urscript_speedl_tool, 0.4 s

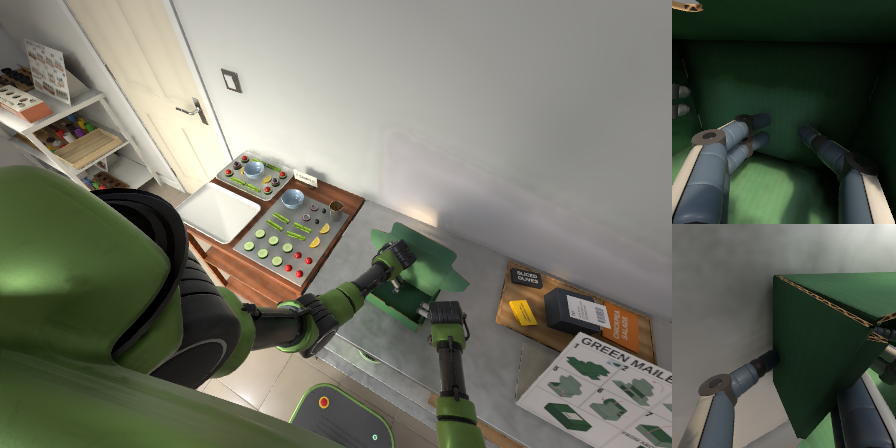R 309 927 313, -15 85 50, -82 -39 42, 7, tips 0 -12 142, 12 13 145, -12 11 146. L 195 926 416, 27 95 -12, -75 29 60, 29, tips 0 24 145, 12 -22 146, -12 -23 146. Base. Head 29 53. Camera 1813, 0 80 60, 100 0 0

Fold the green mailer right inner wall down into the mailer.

speedl(in_tool([0.001, -0.001, 0.000, -0.01, -0.01, -0.01]), a=5) # right
rq_move(255) # right
set_thumb([0.000, 0.000, 0.000]) # right
set_index([0.000, 0.000, 0.000]) # right
set_middle([0.000, 0.000, 0.000]) # right
speedl(in_tool([0.000, 0.000, 0.000, 0.00, 0.00, 0.00]), a=5) # left
rq_move(169) # left
set_thumb([0.000, 0.000, 0.000]) # left
set_index([0.000, 0.000, 0.000]) # left
set_middle([0.000, 0.000, 0.000]) # left
set_base([0.000, 0.000, 0.000])
set_head([0.00, 0.00])
